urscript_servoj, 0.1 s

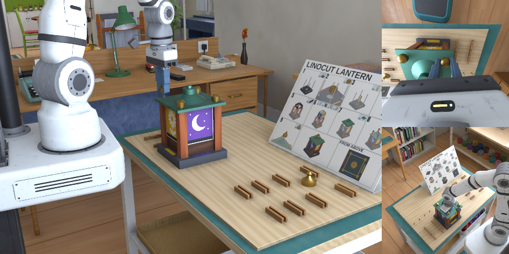R joints -31 8 134 1 38 -162, 364 181 1045, 0 1 -100, -22 98 1, 23. Torso joints 572. Base. Camera -30 -1060 1368, 34 88 -33, 93 -37 -3
servoj([-0.5348, 0.1360, 2.3318, 0.0096, 0.6667, -2.8319])
rq_move(201)
set_torso([0.572])
set_base([0.000, 0.000, 0.0000])

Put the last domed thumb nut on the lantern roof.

servoj([-0.5444, 0.1521, 2.3301, -0.0093, 0.6575, -2.8076])
rq_move(223)
